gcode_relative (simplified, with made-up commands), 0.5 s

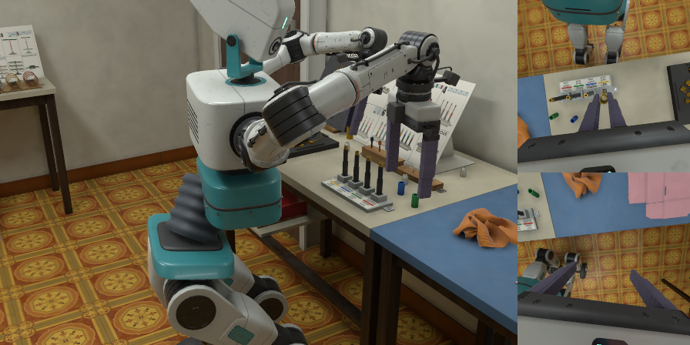R 306 -404 243, 0 0 -100, 0 -100 0, 128. L 399 113 170, -25 -6 -97, -25 97 0, 18. Base. Camera -241 -1393 718, 22 90 -39, 97 -24 -2

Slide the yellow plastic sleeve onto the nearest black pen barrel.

T2 G91 G1 X-10.9 Y-2.7 Z-26.9 A0.0 B0.0 C0.0 S0.3
